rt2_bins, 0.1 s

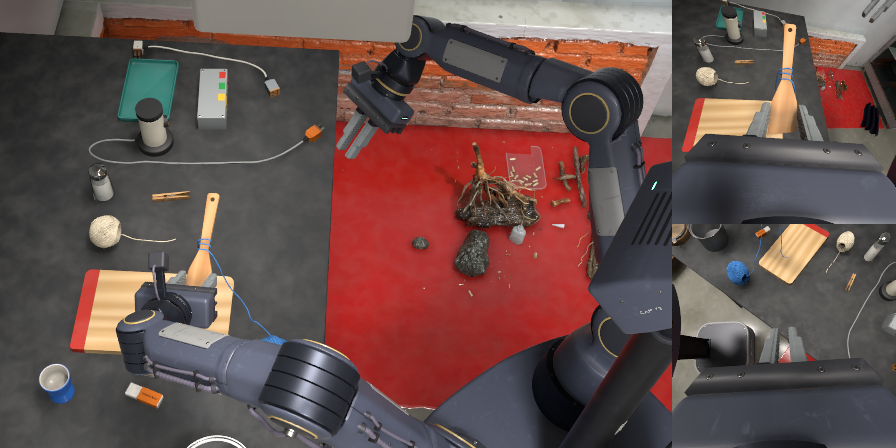R 579 -40 1049, -1 61 -79, 100 3 1, 13. L 520 300 1026, 51 -61 -60, -70 -70 11, 38. Camera -174 599 2309, 42 -35 -83, -59 -80 3

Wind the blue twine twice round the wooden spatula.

0 128 128 128 128 128 128 224 127 134 127 130 131 142 189
